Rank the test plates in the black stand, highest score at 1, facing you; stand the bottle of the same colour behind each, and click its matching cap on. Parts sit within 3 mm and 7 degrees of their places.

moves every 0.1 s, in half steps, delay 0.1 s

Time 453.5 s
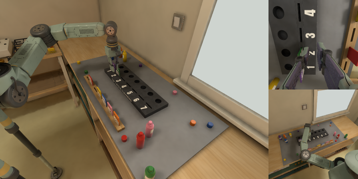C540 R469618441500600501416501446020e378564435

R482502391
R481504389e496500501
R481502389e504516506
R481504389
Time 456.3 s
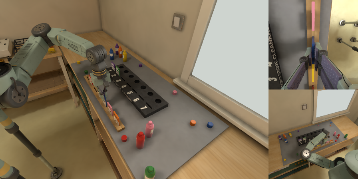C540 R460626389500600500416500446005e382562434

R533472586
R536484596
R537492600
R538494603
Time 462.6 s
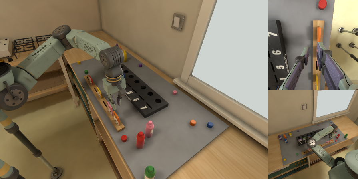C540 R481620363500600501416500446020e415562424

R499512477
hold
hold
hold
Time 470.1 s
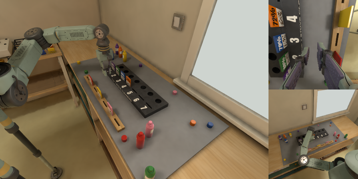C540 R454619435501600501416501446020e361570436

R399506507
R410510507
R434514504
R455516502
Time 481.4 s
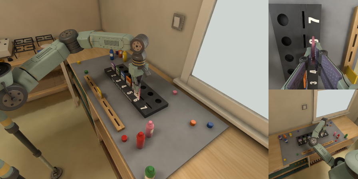C540 R510619398499600499416499446005e424568421

R524526516
R507522504
hold
hold
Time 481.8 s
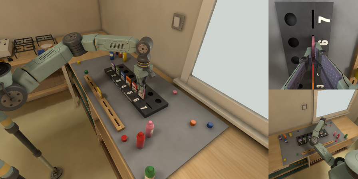C540 R514623400500600500416500446005e426570420

hold
R500502500
R501506498
R501512498
R501514498
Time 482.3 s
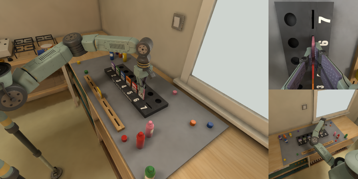C540 R514624400500600500416500446005e426570420

R500518500
R500522500
R500522500
R500518500
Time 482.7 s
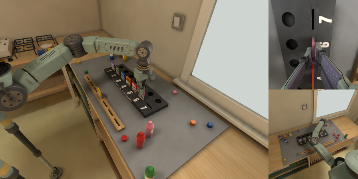C540 R514628400500600500416500446005e426572421

hold
hold
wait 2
R500502500500500500510
R500502500500500500506
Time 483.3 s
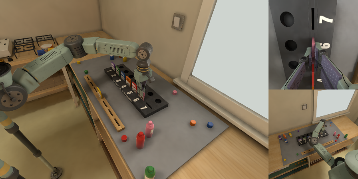C540 R514629400500600500416500446006e426573421

hold
hold
hold
hold
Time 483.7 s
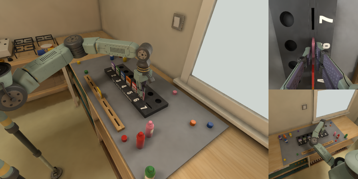C540 R514630400500600500416500446012e426573421

hold
hold
hold
hold
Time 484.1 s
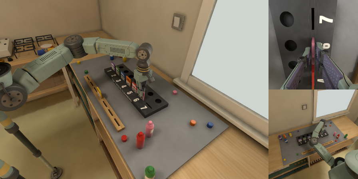C540 R514630400500600500416500446012e426573421

hold
hold
R499468502
R496440501500500500508
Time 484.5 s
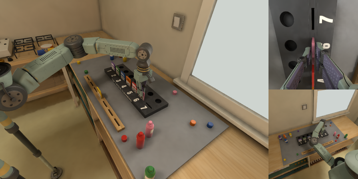C540 R514628400500600500416500446012e426572421

R477440501
R453460504
R424480507
R405492507
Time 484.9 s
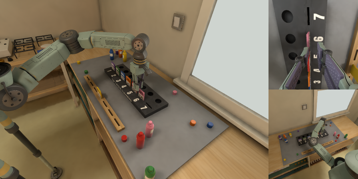C540 R505618401500600500416500446020e418566424

R394498508
R391500507
R391502507
R391504507
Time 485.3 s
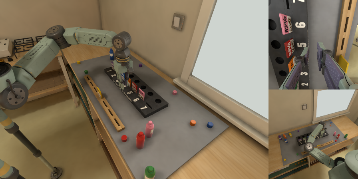C540 R482618402501600500416501446020e397564432

R391504507
R393504507
R399506507
R414510506
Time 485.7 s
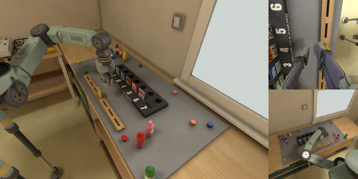C540 R460619404501600500416501446020e376565436

R434516504
R455516502
R479512501
hold
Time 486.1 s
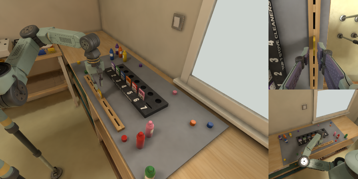C540 R450622404500600500416500446020e365567436

R500502500
hold
hold
hold
R500520500
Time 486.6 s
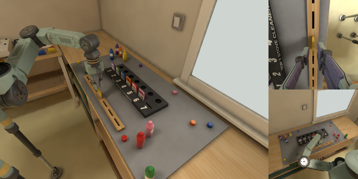C540 R450622404500600500416500446020e366567436

R500542500
R500546500
R500538500500498500480
R500522500
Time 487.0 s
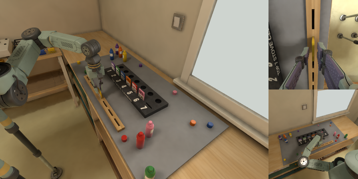C540 R450630404500600500416500446020e366570437

R500510500
R500502500
hold
hold
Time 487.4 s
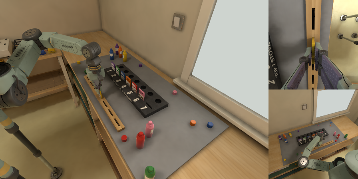C540 R450632404500600500416500446005e366571437

hold
hold
hold
R500476500
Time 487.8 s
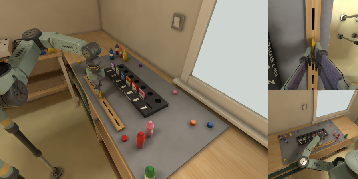C540 R450632404500600500416500446005e366571437

R504452499
R530438491
R562444484
R587454478
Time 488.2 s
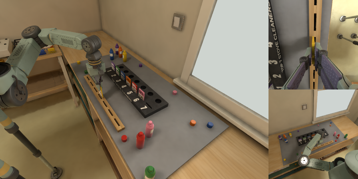C540 R456621403500600500416500446005e373565436

R597462472
R602468470
R604470470
R603472472
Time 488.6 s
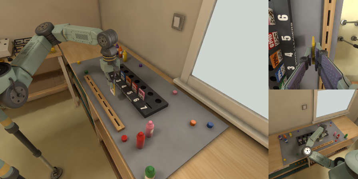C540 R477613397499600500416499446005e395561432

R604470470
R604470470
R603472472
R605474473
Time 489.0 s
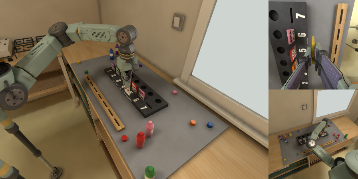C540 R499607391499600499416499446005e416559423

R605480473
R601506474
R590536476
R564566483
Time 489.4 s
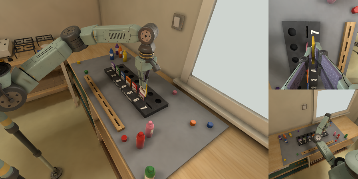C540 R519607385499600499416499446005e434562410

R536580493
R513576498
R504556501
R499528502
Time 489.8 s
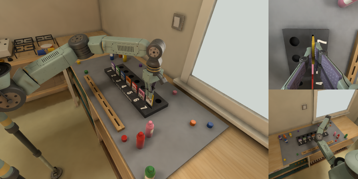C540 R524621384500600500416500446005e438568409

R499510502500502500500
hold
hold
R500504500
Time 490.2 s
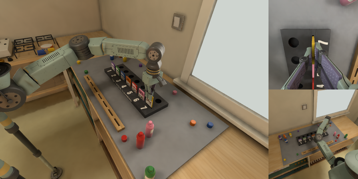C540 R524623384500600500416500446005e438569410

R500508500
R500512500
R500514500
R500518500
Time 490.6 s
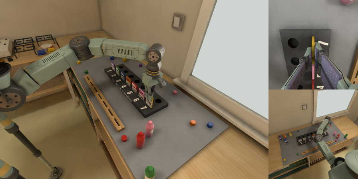C540 R524625384500600500416500446005e438570410

R500522500
R502522501
R502518501
hold
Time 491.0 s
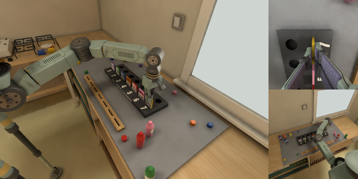C540 R524629384500600500416500446005e438572410

hold
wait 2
R500502500500500500510
R500502500500500500506
hold
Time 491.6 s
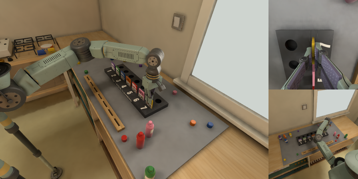C540 R524630384500600500416500446007e438573410

hold
hold
hold
hold
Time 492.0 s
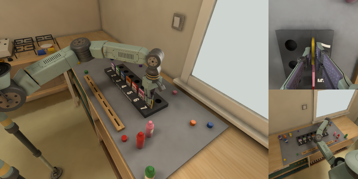C540 R524630384500600500416500446012e438573410

R500468500
R499440496500500500540
R498436474500500500540
R495454450500500500540
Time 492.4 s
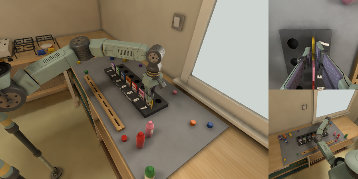C540 R524623384500600500416500446012e438570410

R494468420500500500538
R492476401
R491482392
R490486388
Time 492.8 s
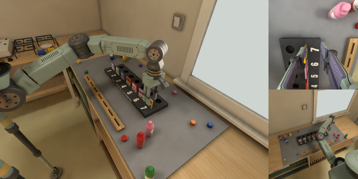C540 R523615366500600500416500446045e442564403

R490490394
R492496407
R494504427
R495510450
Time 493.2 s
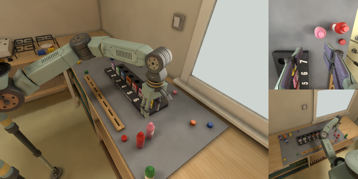C540 R521614345500600500416500446054e447563394

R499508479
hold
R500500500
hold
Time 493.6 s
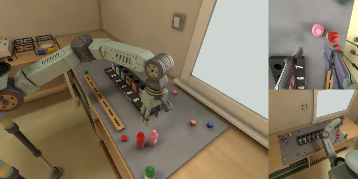C540 R520615341500600500416500446054e447563393

R500500500
R501500498500498500500
R503496490500486500500
R507492479500474500500
R509494473500464500500
